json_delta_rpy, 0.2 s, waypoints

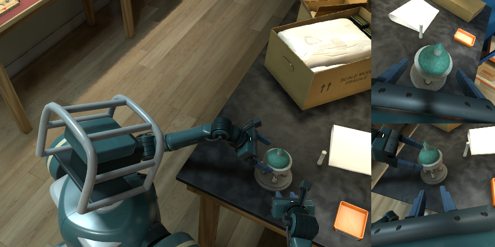R 492 -219 141, 54 57 -61, 73 -68 0, 33. L 585 -71 115, 56 -57 -59, -71 -70 0, 110. Base. Camera -120 -484 1141, 42 52 -75, 77 -64 0

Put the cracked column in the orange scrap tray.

{"right": {"position": {"x": 0.0, "y": -0.1, "z": 0.0}}, "left": {"position": {"x": 18.9, "y": -19.5, "z": -18.0}, "rotation": {"roll": 0.0, "pitch": 0.1, "yaw": -0.2}}, "base": {"forward": 0.1, "left": -0.1, "turn_left": 0.0}}
